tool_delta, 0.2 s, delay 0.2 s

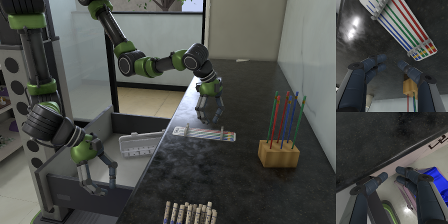R -171 480 564, 45 82 -36, -62 0 -78, 17, tips 0 -17 146, 12 16 146, -12 16 146. L 151 436 878, -2 95 -32, 90 17 41, 24, tips 0 21 145, 12 -20 146, -12 -20 147. Base. Camera 727, 0 42 91, 100 1 0

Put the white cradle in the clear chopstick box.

R500500500500500500500t500499500i500500500m500500500 L506552498485553567499t500500500i500501500m500500500 B500500500
